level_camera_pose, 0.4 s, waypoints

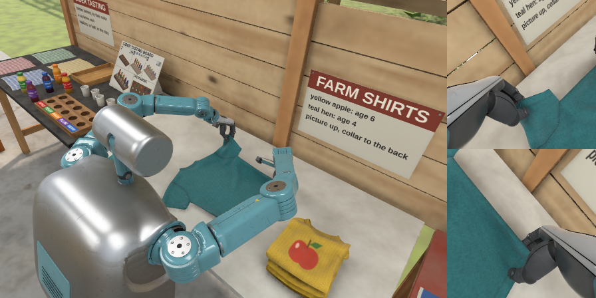R 263 882 917, -13 97 -19, 55 23 81, 39, tips 15 19 124, 21 73 125, 4 74 125. L 56 794 1137, 14 99 -6, -77 7 -64, 0, tips 16 -43 122, 21 -56 125, 4 -53 123. Base. Camera 906, 3 60 80, 100 -4 0
R566720479487597481555523581039t500500500i500500500m500500500 L514698534514599494423507436000t500500500i500500500m500500500 B500500500

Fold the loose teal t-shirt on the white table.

R566720480487597481555523581027t500506500i500495500m500493500 Lt501487495i499511496m500502499
